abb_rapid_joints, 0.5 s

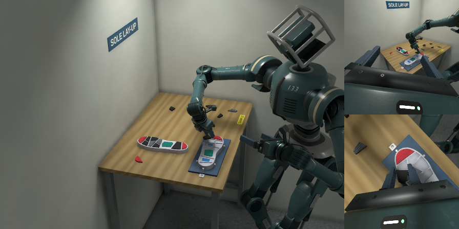R joints 73 53 -88 106 -85 104 -139, 337 -264 77, -47 -12 -88, -24 97 0, 32. L joints 23 46 5 109 -55 75 -65, 427 207 341, 18 -98 -7, -94 -15 -31, 110. Torso joints 410. Base. Camera 1263 1256 1179, -37 -79 -49, -89 45 -4
T_ROB_R: MoveAbsJ [73.3,53.3,-88.3,106.1,-84.6,103.8,-139.3], vmax, fine, tool0;
T_ROB_R: g_MoveTo 32.4;
T_ROB_L: MoveAbsJ [23.3,45.5,4.7,109.3,-55.2,74.6,-65.2], vmax, fine, tool0;
T_ROB_L: g_MoveTo 110.0;
Set_torso [409.5];
Set_base [0.0,0.0,0.0];

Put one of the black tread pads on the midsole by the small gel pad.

T_ROB_R: MoveAbsJ [79.1,48.1,-97.2,112.2,-88.4,103.5,-149.9], vmax, fine, tool0;
T_ROB_R: g_MoveTo 28.2;
T_ROB_L: MoveAbsJ [23.1,45.5,4.7,109.3,-55.3,74.6,-65.4], vmax, fine, tool0;
Set_torso [410.7];
Set_base [0.0,0.2,0.0];
